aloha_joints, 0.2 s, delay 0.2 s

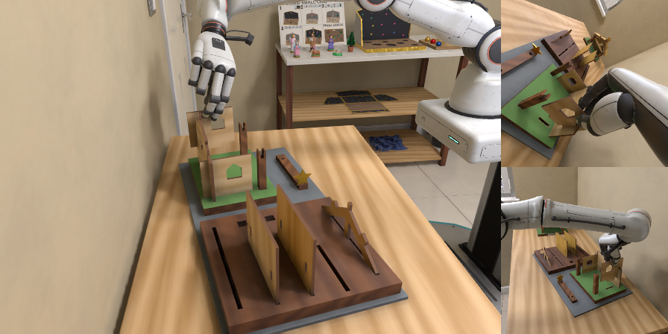R joints 12 59 40 18 100 -157, 825 24 176, 34 18 -92, -19 97 12, 1, tips 21 55 177, 33 78 178, 9 78 178, -14 61 79, -31 60 72. Torso joints 482. Base. Camera 832 994 533, -10 -87 -48, -99 13 -4
[0.205, 1.038, 0.696, 0.312, 1.751, -2.744, 0.01, 0.021, 0.055, 0.177, 0.033, 0.078, 0.178, 0.009, 0.078, 0.178, -0.014, 0.061, 0.079, -0.031, 0.060, 0.072, 0.482, 0.000, 0.000, 0.000]

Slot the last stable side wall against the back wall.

[0.201, 1.035, 0.707, 0.310, 1.732, -2.729, 0.00, 0.021, 0.069, 0.172, 0.033, 0.071, 0.175, 0.008, 0.071, 0.174, -0.014, 0.061, 0.079, -0.031, 0.060, 0.072, 0.482, 0.000, 0.000, 0.000]
